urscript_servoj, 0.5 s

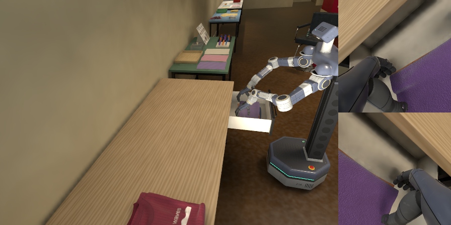R joints 35 71 -103 84 45 -60 64, 547 -127 719, -14 0 -99, 99 0 -14, 75, tips 15 2 124, 21 92 126, 4 92 126, -13 92 122, -27 92 108. L joints 35 71 -103 84 45 -60 64, 549 127 719, -13 0 -99, -99 0 13, 75, tips 15 -2 124, 21 -92 126, 4 -92 125, -13 -92 122, -27 -93 108. Torso joints 481. Base. Camera 610 1800 1801, 30 -79 -54, -95 -30 -9
servoj([0.6115, 1.2392, -1.7972, 1.4727, 0.7811, -1.0533, 1.1191]) # right
rq_move(56) # right
set_thumb([0.015, 0.002, 0.124]) # right
set_index([0.021, 0.092, 0.126]) # right
set_middle([0.004, 0.092, 0.126]) # right
set_ring([-0.013, 0.092, 0.122]) # right
set_little([-0.027, 0.092, 0.108]) # right
servoj([0.6064, 1.2438, -1.8015, 1.4670, 0.7830, -1.0499, 1.1213]) # left
rq_move(56) # left
set_thumb([0.015, -0.002, 0.124]) # left
set_index([0.021, -0.092, 0.126]) # left
set_middle([0.004, -0.092, 0.125]) # left
set_ring([-0.013, -0.092, 0.122]) # left
set_little([-0.027, -0.093, 0.108]) # left
set_torso([0.481])
set_base([0.000, 0.000, 0.0000])

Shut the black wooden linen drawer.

servoj([0.6222, 1.2252, -1.8064, 1.4857, 0.6944, -1.0285, 1.1637]) # right
set_middle([0.005, 0.092, 0.126]) # right
set_ring([-0.012, 0.092, 0.121]) # right
set_little([-0.027, 0.094, 0.107]) # right
servoj([0.6194, 1.2283, -1.8094, 1.4815, 0.7008, -1.0211, 1.1639]) # left
set_thumb([0.015, -0.002, 0.123]) # left
set_ring([-0.012, -0.092, 0.121]) # left
set_little([-0.027, -0.094, 0.108]) # left
